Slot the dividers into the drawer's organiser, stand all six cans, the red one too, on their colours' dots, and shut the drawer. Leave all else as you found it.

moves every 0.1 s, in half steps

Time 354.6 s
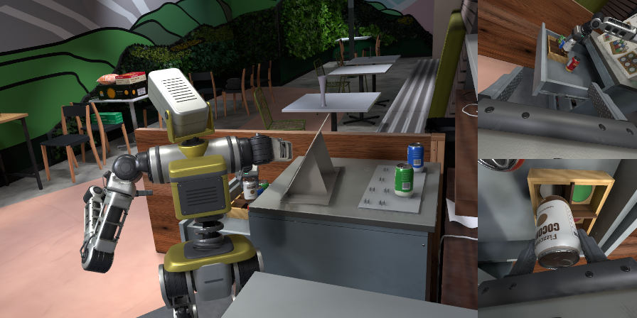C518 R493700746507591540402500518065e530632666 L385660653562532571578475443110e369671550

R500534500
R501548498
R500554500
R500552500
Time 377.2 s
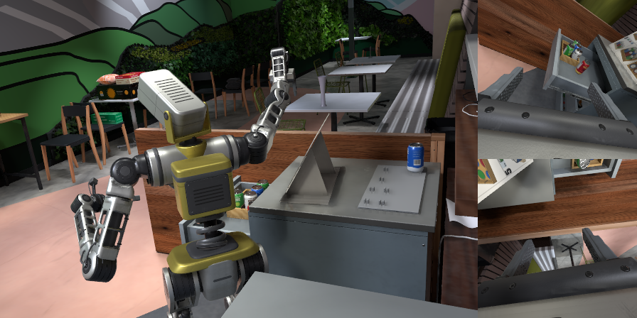C518 R547591753514590541405500531081e530582671 L373660641549532581587475457110e375671537

R503500499 B500500465
L502500501 B500500449
R506500499 B500500439
L502500501 B500500435
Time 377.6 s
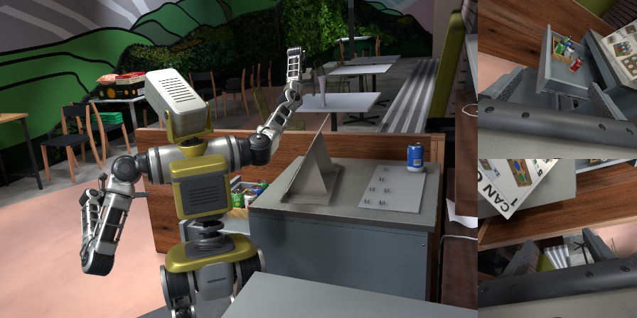C518 R570591739519590539410500543081e542582660 L383660651560532573580475446110e370671548

R501500498 B500500437
B500500446
B500500460
R496498502 B500500478
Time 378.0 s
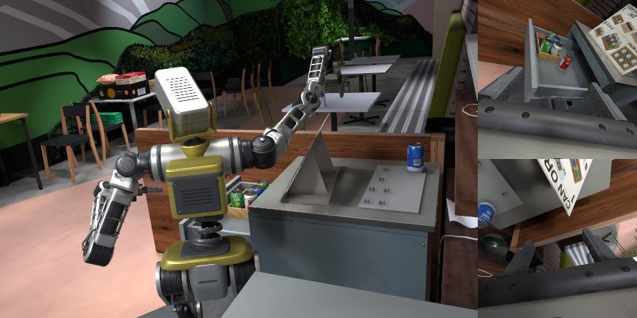C518 R595591718525590535418500557081e555582644 L396660662571532563570475434110e366671562

R495498504 L498500499
R495500504 L497500498
hold
L500500500
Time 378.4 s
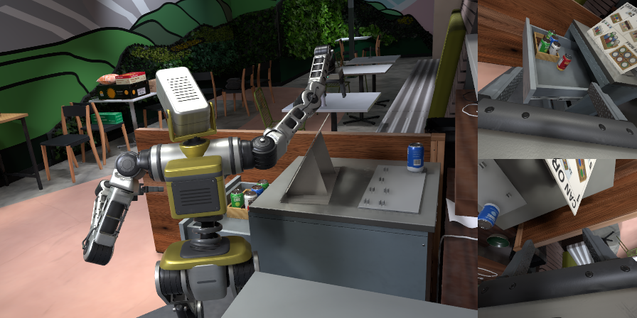C518 R595591717525590535419500558081e555582644 L396660662571532562570475433110e366670562

hold
hold
hold
R514492490505502496500
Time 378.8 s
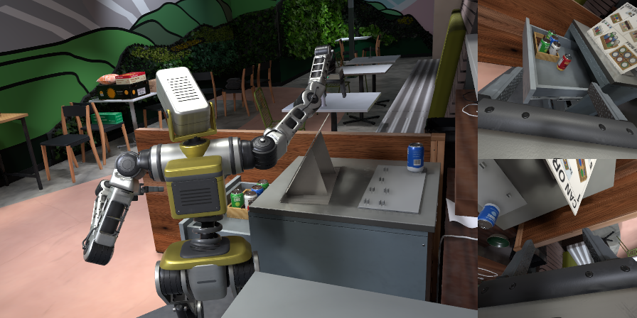C518 R596591716526590535419501558081e555582644 L396660662571532562570475433110e366671562

R530484477510504492500
R552478462518506488500
R566476455523508484500
R575480452525510481500
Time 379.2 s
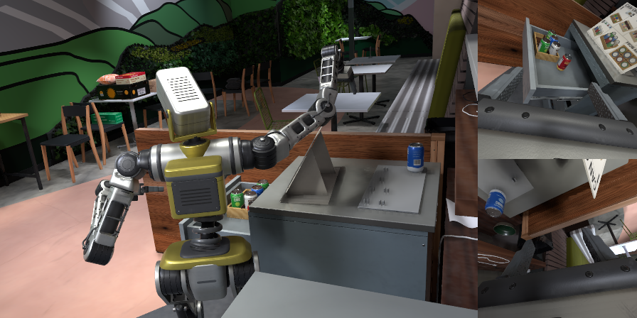C518 R608586708537581545422500563081e566589635 L396660662572532562570475433110e366671563

R577488453526512479500
R583502455523514479500
R589516456522518478500
R590532462520520477500
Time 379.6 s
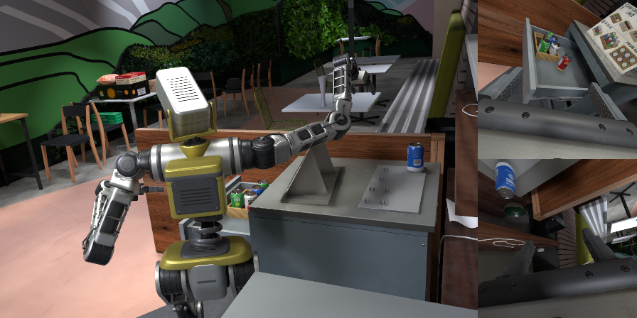C518 R626588699555565552430501572081e577599621 L396660662572532562570475433110e366671563

R588544465517520478500
R585554470517520478500
R580562474519518479500
R576568476519518479500
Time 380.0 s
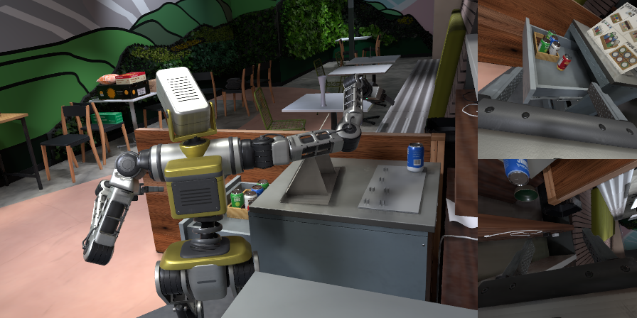C518 R644600692571548551442501581081e582606606 L396660662572532562570475433110e366671563

R573570474519518479500
R565574474517514478500
R558578474514510478500
R550578476513506480500
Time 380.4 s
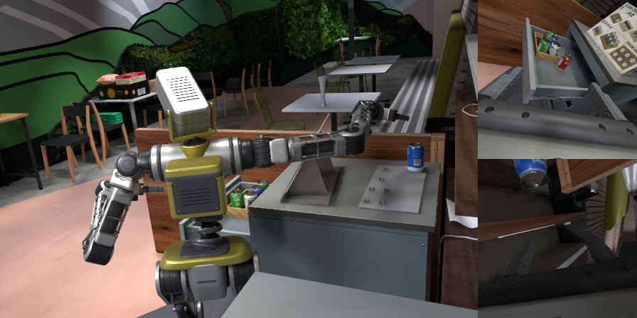C518 R657616687583530548450500587081e584607595 L396660662572532562570475433110e366671563

R542572477512502482500
R528556483509500487500
R518540488506502492500
R507520493
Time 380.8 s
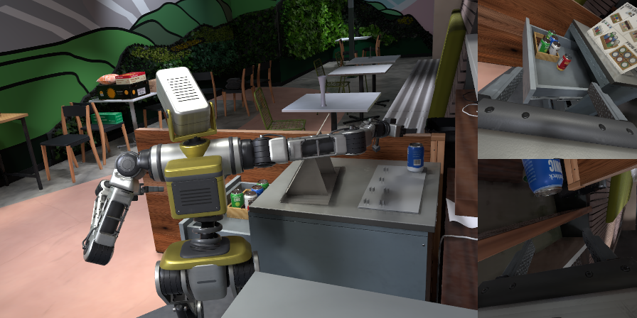C518 R663627683586519548451500587081e584607593 L396660662571532562570475433110e366671563

R501506498501500498500
hold
hold
R500502500
R500508500e500514500 L500508500e500508500
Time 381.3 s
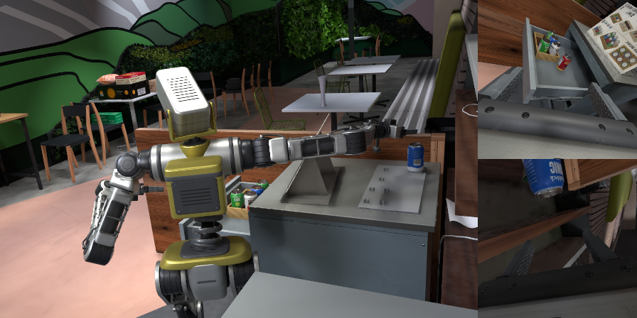C518 R663627683585519548451500587081e584607593 L396660662571532562570475433110e366671563

R500524500e500528500 L500524500e500524500
R500538500e500538500 L500540500e501538498
R500552500e500544500 L500550500e504544498
R500550500e499544502 L500552500e504544498
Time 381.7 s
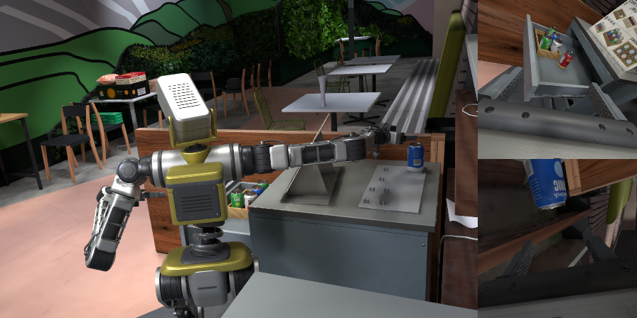C518 R663635683585519548451500587081e584614593 L396668662571532562570475433110e366677562

R499546502e499542502 L500548500e501542498
R500542500e500542500 L500542500e500542500
R500540500e500542500 L500540500e500542500
R500540500e500542500 L500540500e500542500
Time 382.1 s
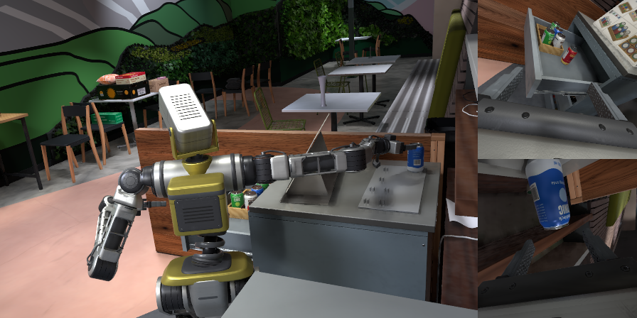C518 R663645683585519548451500587081e584623593 L396677662571532562570475433110e367686562

R500534500e501540498 L500534500e496540502
R500520500e499532497 L500518500e492532504
hold
hold
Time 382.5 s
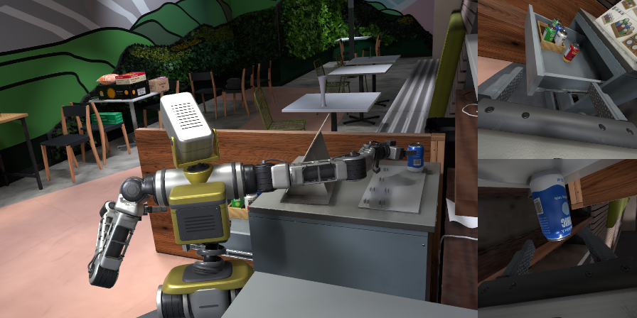C518 R663649683585519548451500587081e584630593 L396682662571532562570475433110e366693563

hold
hold
R503502502 L500502500
R518506509
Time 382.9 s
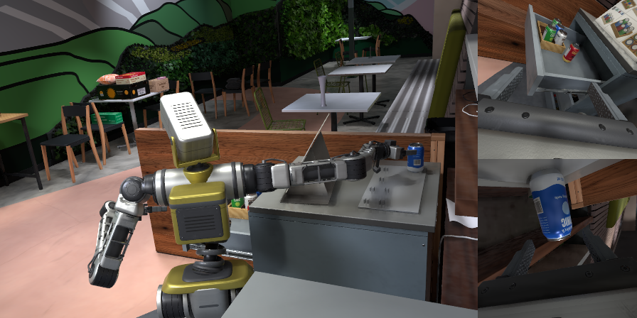C518 R663649684585519548451500587081e584630593 L396682662571532562570475433110e366693563

R535510519
R552514530
R559514534
R552512530
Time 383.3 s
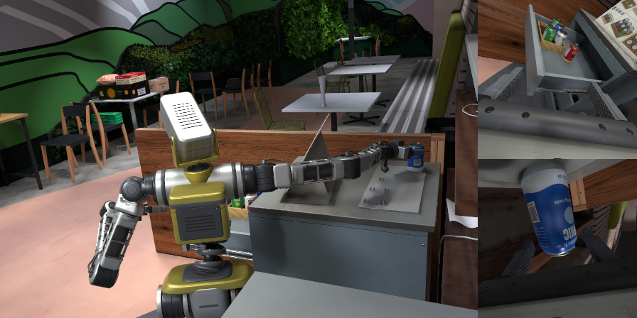C518 R674652690585519548451500587081e582634605 L396682662571532562570475433110e366693563

R540510522
R521504512
R507500504
hold
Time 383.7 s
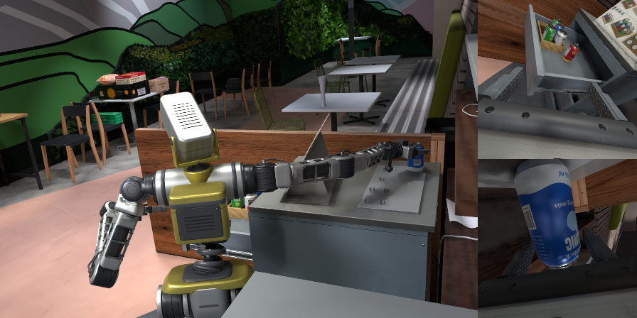C518 R679653692585519548451500587081e580636615 L396682662571532562570475433110e366693563

R500500500502500501460
R499500502502500501460
R500500500500500500460
R500500500500500500490
R500498500500500500490
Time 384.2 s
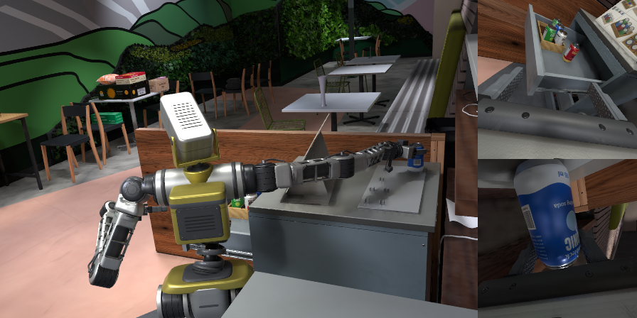C518 R678653692585519548451500587065e580636616 L396682662571532562570475433110e366693563

R494486494500500500490
R488472485
R476474460
R461486443500498500500
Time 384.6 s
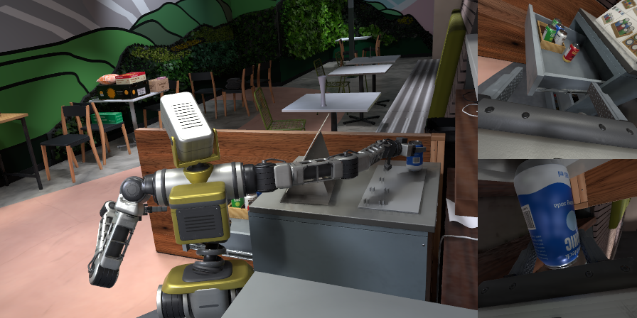C518 R676650688585520548451500587065e582634607 L396682662571533562570475433110e366693563

R450494428500496500500
R442496421500496500500
R440498417500496500500e493468387
R441498415
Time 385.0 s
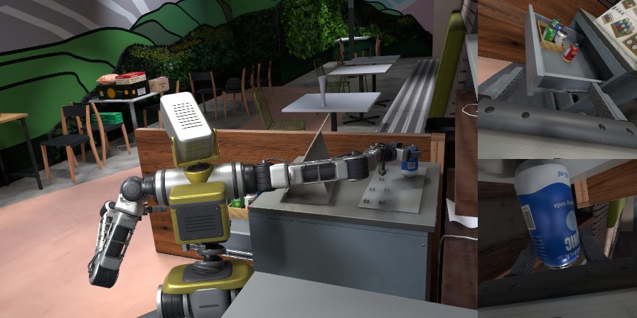C518 R664649672584520550449500586065e583626582 L396682662571532562570475433110e366693563

R442498418501496498500
R444498422
R455502434500498500500
R467506452
